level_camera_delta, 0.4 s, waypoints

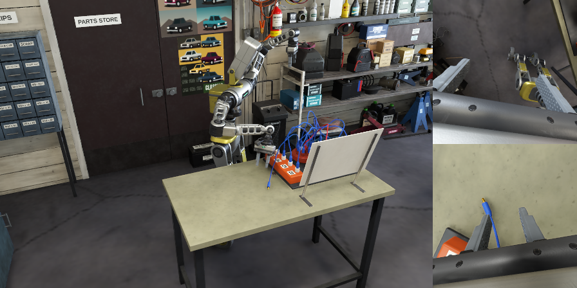R 226 1025 1741, -17 94 -28, -88 -2 48, 46. L 511 629 2466, 0 100 0, -42 0 -91, 110. Base. Camera 1151, -2 45 89, 100 4 0

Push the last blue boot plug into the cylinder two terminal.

R529546459481474505500 L500500500
